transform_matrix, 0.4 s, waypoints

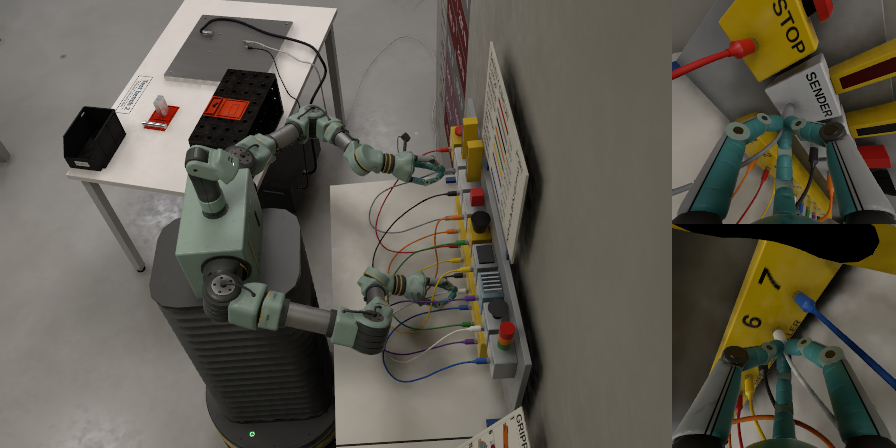R 629 -51 869, 94 0 -33, -33 0 -94, 2, tips 0 -8 145, 8 5 145, -8 5 145. L 629 273 1034, 95 -1 -32, 32 0 95, 2, tips 0 8 145, 8 -5 146, -8 -4 146. Base. Camera 447 -1101 2553, -7 62 -78, 99 -2 -11
right matrix: 0.001 -0.330 0.944 0.629 -1.000 -0.004 0.000 -0.051 0.004 -0.944 -0.330 0.869; gripper: 0.002; thumb: 0.000 -0.008 0.145; index: 0.008 0.005 0.145; middle: -0.008 0.005 0.145
left matrix: 0.005 0.322 0.947 0.629 1.000 0.001 -0.005 0.273 -0.002 0.947 -0.322 1.034; gripper: 0.002; thumb: 0.000 0.008 0.145; index: 0.008 -0.005 0.146; middle: -0.008 -0.004 0.146
base: 0.000 0.000 0.000

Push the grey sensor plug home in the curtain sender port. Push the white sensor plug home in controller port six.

right matrix: 0.002 -0.331 0.944 0.638 -1.000 -0.002 0.001 -0.053 0.001 -0.944 -0.331 0.869; gripper: 0.000; thumb: 0.000 0.002 0.140; index: -0.007 -0.004 0.136; middle: 0.007 -0.004 0.136
left matrix: -0.002 0.326 0.945 0.638 1.000 0.001 0.001 0.273 -0.001 0.945 -0.326 1.033; gripper: 0.000; thumb: 0.000 -0.001 0.141; index: -0.004 0.002 0.138; middle: 0.004 0.002 0.138
